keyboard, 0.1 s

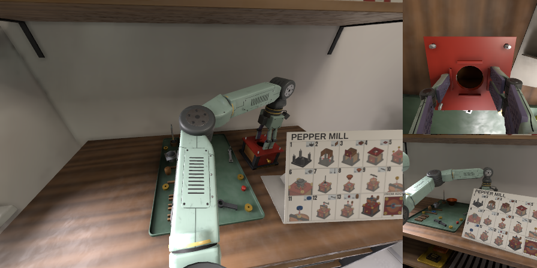R 291 385 505, -1 100 0, 24 0 -97, 65. Base. Camera 494, 0 57 83, 100 0 0

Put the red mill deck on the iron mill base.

> z11
